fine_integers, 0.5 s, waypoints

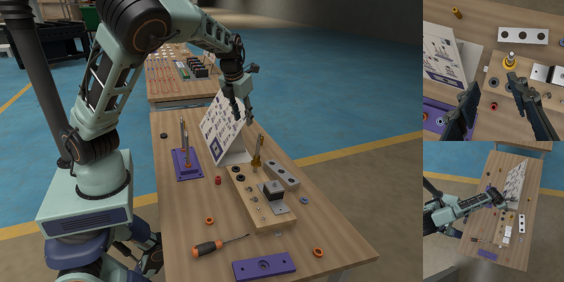R 517 144 306, 31 18 -93, 49 -87 0, 46. Base. Camera 194 -592 699, 22 82 -53, 96 -26 0
51657,14371,30604,-28990,-7592,-5397,4596,0,0,0

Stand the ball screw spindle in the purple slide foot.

56332,12216,20672,-29029,-7594,-5220,4597,-1,16,1
